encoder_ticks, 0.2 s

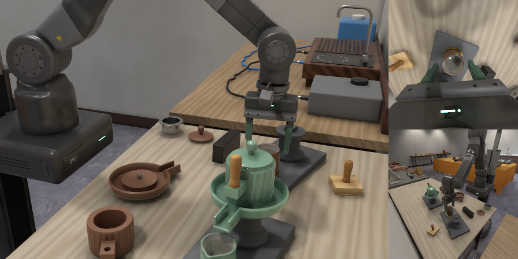R joints -13 50 79 0 51 96, 606 59 889, 0 0 -100, -99 -12 0, 72. Torso joints 482. Base. Camera 740 -809 1310, -31 86 -40, 94 34 1
1900,2614,2950,2047,2629,3141,72,482,0,0,2048

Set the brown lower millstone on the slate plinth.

1909,2564,2998,2047,2631,3124,72,482,0,0,2048
